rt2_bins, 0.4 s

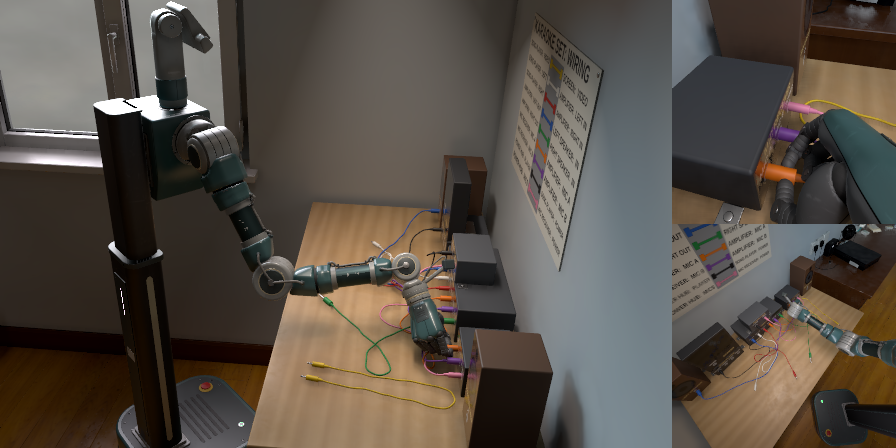R 340 -724 810, 37 -43 -82, -75 -66 0, 2, tips 15 35 106, 18 58 108, 7 45 62, -10 42 56, -22 42 51. Base. Camera -663 -1443 1767, 58 67 -46, 76 -65 2

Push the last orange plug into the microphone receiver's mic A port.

0 123 132 129 128 128 128 221 126 105 139 124 152 138 128 127 135 128 127 134 128 127 132 128 128 128
